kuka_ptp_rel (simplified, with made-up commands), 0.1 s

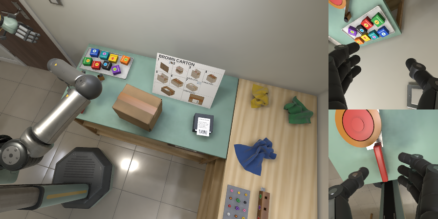R joints 105 45 -119 111 -67 3 -94, 499 -237 148, 3 3 -100, -38 -92 -4, 50, tips 0 -35 145, 23 34 147, 0 33 146, -23 33 147. L joints 103 7 -96 38 -68 28 -9, 768 15 356, 24 -49 -84, 77 62 -15, 79, tips 0 49 145, 23 -48 147, 0 -48 147, -23 -48 147. Torso joints 804. Base. Camera 4 -773 1224, 35 1 -94, 3 -100 0

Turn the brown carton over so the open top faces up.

R: PTP_REL {A1 1.89, A2 5.35, A3 -0.14, A4 0.24, A5 1.44, A6 1.89, A7 4.74}
R: GRIP(69.0)
R: SET_middle({middle_x 0.0, middle_y 1.5, middle_z 0.0})
R: SET_ring({ring_x 0.0, ring_y 1.8, ring_z 0.3})
L: PTP_REL {A1 -0.03, A2 0.11, A3 0.05, A4 0.10, A5 0.01, A6 -0.03, A7 -0.01}
L: GRIP(80.1)
